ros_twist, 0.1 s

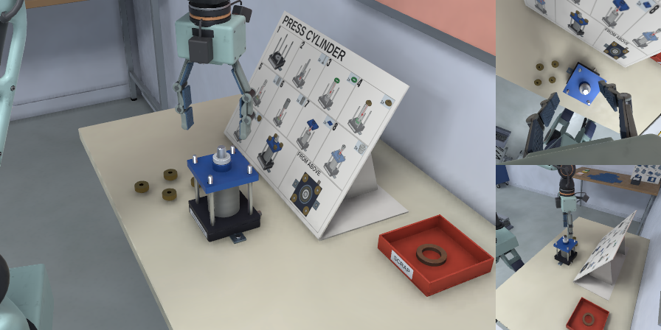R 389 322 991, 0 0 -100, 84 -54 0, 93. Base. Camera 256 -566 1474, 17 83 -54, 98 -21 -1

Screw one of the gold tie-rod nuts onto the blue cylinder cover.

twist: {linear: {x: -0.040, y: 0.166, z: -0.049}, angular: {x: 0.00, y: -0.03, z: 1.59}}
gripper: {position: 0.053}
cmd_vel: {linear: {x: 0.000, y: 0.000}, angular: {z: 0.00}}
